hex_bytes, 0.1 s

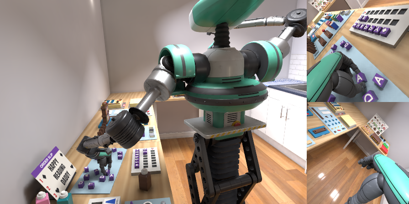R 381 80 1284, 0 100 0, -30 0 95, 96, tips 15 -12 123, 21 106 124, 4 106 125, -13 107 122, -28 104 102. L -268 575 868, 1 100 0, -33 0 -95, 11, tips 15 -29 124, 15 -66 125, 7 -44 74, -10 -40 66, -21 -39 60. Base. Camera 606, -1 25 97, 100 5 0

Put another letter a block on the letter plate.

800800800800800800000800800800800800800800800800800800800800800800800800800800800800FFF8067E57FA80C8207F8800800800800800800800800800800800800
